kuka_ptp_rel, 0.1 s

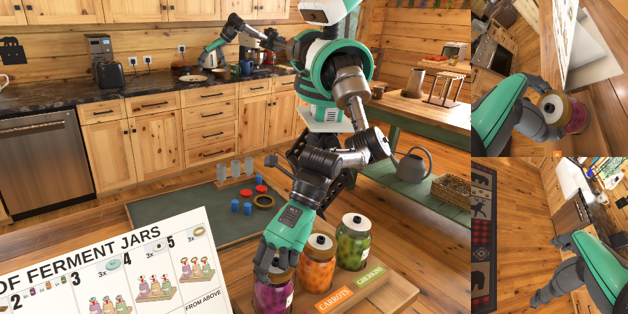R joints 93 64 -72 121 -110 89 -121, 432 -216 1273, 0 0 -100, 100 -7 0, 96, tips 15 -12 123, 21 106 124, 4 106 125, -13 107 122, -28 104 102. L joints -10 53 51 73 41 -72 1, 273 770 1079, -1 -1 -100, -68 -73 1, 66, tips 16 -7 125, 24 -88 125, 6 -88 125, -10 -40 63, -21 -39 56. Torso joints 420. Base. Camera 371 1212 1547, -3 -89 -46, -100 3 1

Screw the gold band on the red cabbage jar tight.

L: PTP_REL {A1 2.22, A2 2.97, A3 -1.35, A4 -6.90, A5 7.62, A6 -1.71, A7 -14.14}
L: GRIP(51.5)
L: SET_ring({ring_x 0.0, ring_y 0.1, ring_z -0.9})
